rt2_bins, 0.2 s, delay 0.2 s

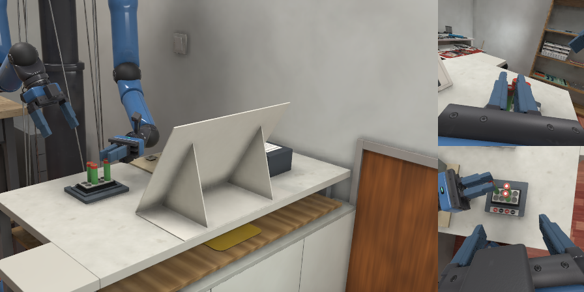R 511 -32 174, 39 37 -84, 69 -73 0, 94. L 571 88 101, 75 -66 0, -66 -75 0, 17. Base. Camera 1901 -63 562, -90 32 -31, 33 94 4

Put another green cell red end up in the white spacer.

0 128 128 128 128 128 128 0 128 128 128 128 128 128 166 128 128 128
